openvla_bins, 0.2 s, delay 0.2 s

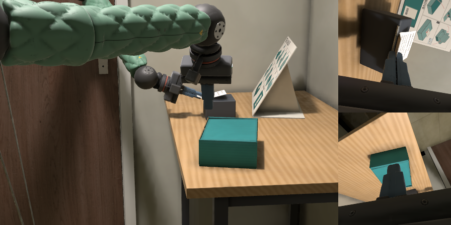R 93 -22 1138, 10 77 63, -98 -3 18, 0. L 110 -66 1818, 95 31 10, 33 -92 -23, 0. Base. Camera 471, -2 -97 -25

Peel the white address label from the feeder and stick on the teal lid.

128 128 128 128 128 128 1 123 111 123 128 128 128 0 128 128 128
